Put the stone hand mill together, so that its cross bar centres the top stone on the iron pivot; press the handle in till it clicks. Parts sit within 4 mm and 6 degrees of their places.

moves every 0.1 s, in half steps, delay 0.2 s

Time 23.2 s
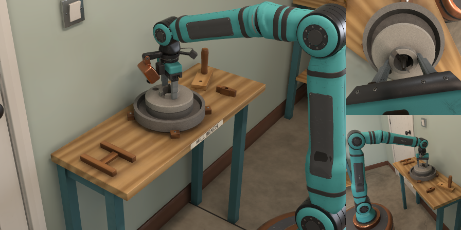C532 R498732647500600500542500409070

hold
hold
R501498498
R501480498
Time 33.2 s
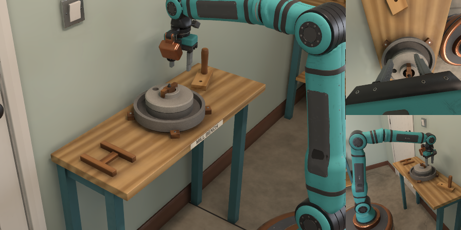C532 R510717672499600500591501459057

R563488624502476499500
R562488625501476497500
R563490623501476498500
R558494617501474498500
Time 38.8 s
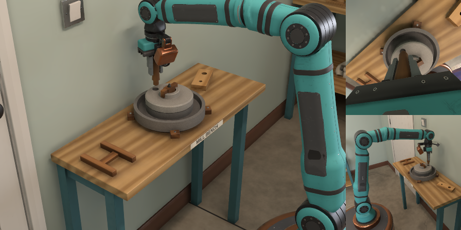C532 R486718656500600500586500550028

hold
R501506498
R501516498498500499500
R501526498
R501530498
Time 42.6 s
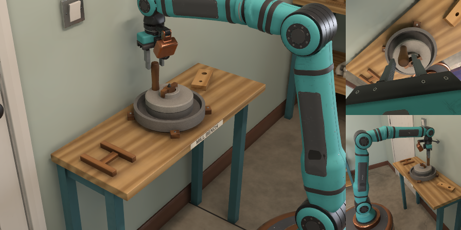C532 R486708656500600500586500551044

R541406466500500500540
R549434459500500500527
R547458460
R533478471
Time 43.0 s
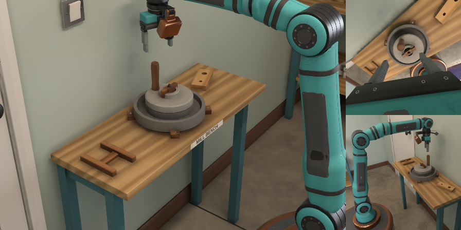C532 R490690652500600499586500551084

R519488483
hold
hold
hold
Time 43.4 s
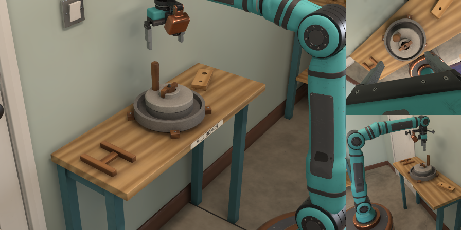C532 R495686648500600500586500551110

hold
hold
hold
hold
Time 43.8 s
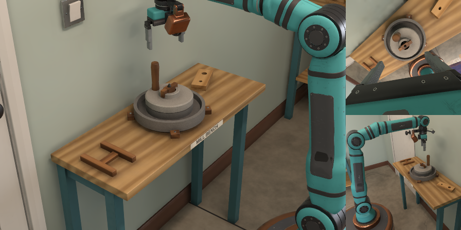C532 R495686648500600499586500551110

hold
hold
hold
hold
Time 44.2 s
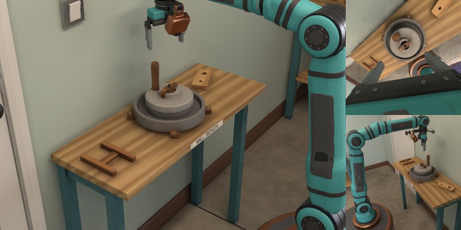C532 R495686648500600499586500551110

done
